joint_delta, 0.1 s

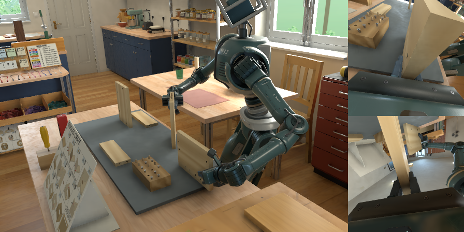R joints 37 43 -66 107 -35 33 85, 376 25 189, 0 100 -2, -100 0 0, 18. L joints 139 135 -142 84 -57 85 -103, 254 457 70, 45 -79 -43, -87 -50 1, 18. Torso joints 416. Base. Camera 320 1534 737, 3 -93 -37, -100 -1 -5

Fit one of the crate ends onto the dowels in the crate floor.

R502501498501498499502483 L483497521521509500516482 B500500500
